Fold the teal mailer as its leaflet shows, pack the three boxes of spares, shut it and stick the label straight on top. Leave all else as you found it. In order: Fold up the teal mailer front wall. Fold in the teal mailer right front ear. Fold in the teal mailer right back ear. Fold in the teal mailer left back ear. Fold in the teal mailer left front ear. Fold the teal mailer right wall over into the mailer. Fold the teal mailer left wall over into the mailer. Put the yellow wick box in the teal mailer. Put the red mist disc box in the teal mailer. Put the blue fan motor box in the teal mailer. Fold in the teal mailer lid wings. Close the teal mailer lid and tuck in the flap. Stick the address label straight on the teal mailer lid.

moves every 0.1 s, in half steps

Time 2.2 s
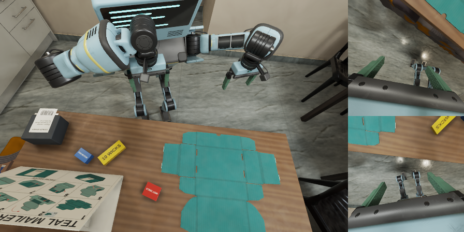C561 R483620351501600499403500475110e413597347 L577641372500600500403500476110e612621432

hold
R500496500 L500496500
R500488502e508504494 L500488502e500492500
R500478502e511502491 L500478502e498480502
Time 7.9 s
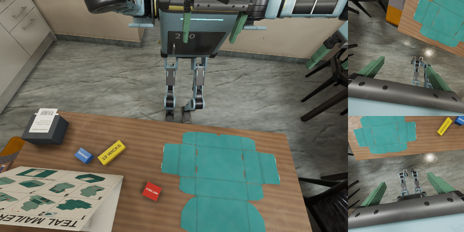C561 R527564345500600499400500496110e461545364 L624584346500600500400500497110e665564401

B509537483
B508536483
B508535484
B507533485
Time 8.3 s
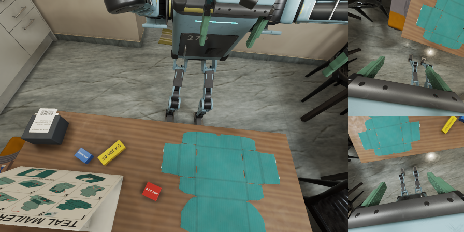C561 R537564342500600499400500501110e473545364 L634584338500600500400500502110e678564391

B507530486
B506528486
B506526487
B505523489
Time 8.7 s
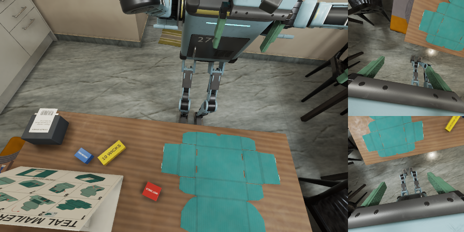C561 R545564340500600499400500505110e482545364 L642584331500600500400500506110e688564382

B505521491
B504518492
B504515493
B503513494
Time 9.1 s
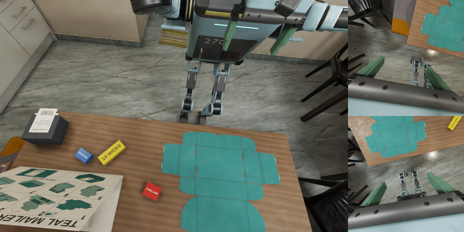C561 R551564338500600499400500508110e487545364 L647584327500600500400500509110e695564376

B502510495
B501506497
hold
hold
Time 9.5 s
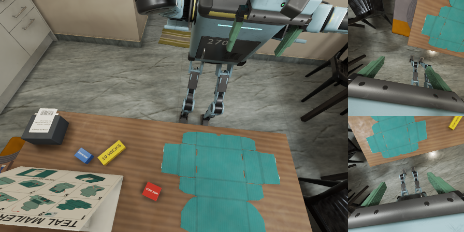C561 R553564337500600499400500509110e490545364 L649584325500600500400500510110e697564374

R494534504500514500460e478498507 L469528486500500500490e489492491
R492566508500528500460e461494514 L442560471e478494475
R489580509500536500460e457498515 L430572466e470502462
R489578509500536500460e464508508 L428570466
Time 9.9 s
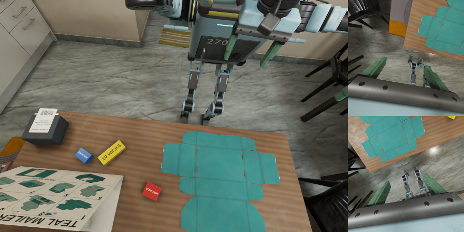C561 R551575339500600499403500526079e483545366 L638594321500600501400500510100e693564370

R492578508500534500460e470520500 L430570466
R493578510500534500460e474524496 L432570466
R490576509500534500460e474522498 L432568466
R490580509500534500464 L432570468
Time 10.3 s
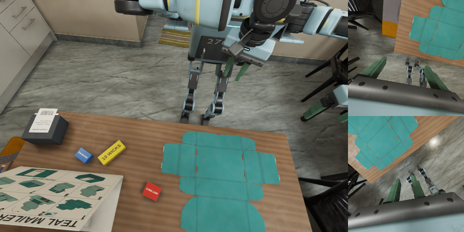C561 R549592341500600499413500550021e477549366 L623610314500600501400500510100e684567360

R490580509500534498500 L430570468
R493578510500534498500 L432568466
R493576510500534500500 L432570466
R492576508500534500500 L432570468
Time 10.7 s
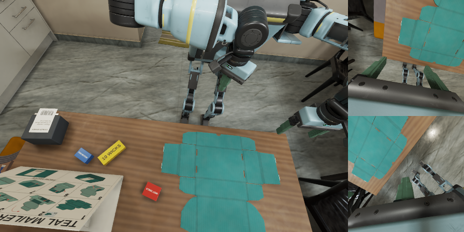C561 R547610343500600499429500571000e473556364 L608625306500600501400500510100e672573350

R490578509500534500500 L432570468
R491578511500534500500 L432568466
R491578511500534500500 L430568466
R492578508500534500500 L430570468
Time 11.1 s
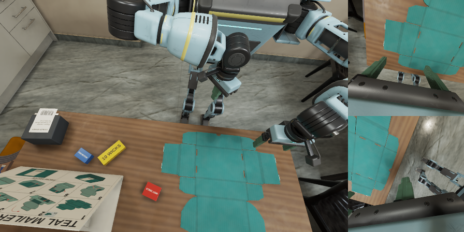C561 R545627344500600499450500586000e471563362 L593640299500600501400500510100e657580343

R492578508500534500500 L432570468
R491578511500534500500 L432570466
R491576511500534500500 L432568466
R490578509500534500500 L434570470
